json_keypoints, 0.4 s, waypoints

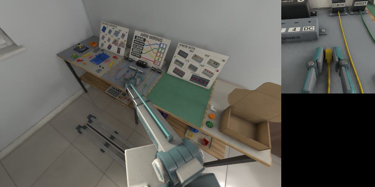R 788 7 818, 63 -65 -42, -72 -70 0, 20. Base. Camera 28 156 1561, 60 -11 -79, -19 -98 0
{"arm": {"points": [711.9, 85.5, 869.1, 802.2, 21.5, 818.4, 773.2, -6.7, 818.4]}, "base": [0.0, 0.0, 0.000]}

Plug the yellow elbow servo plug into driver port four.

{"arm": {"points": [712.3, 85.3, 869.6, 795.2, 14.6, 818.3, 780.6, 0.3, 818.4]}, "base": [0.3, 0.4, 0.000]}
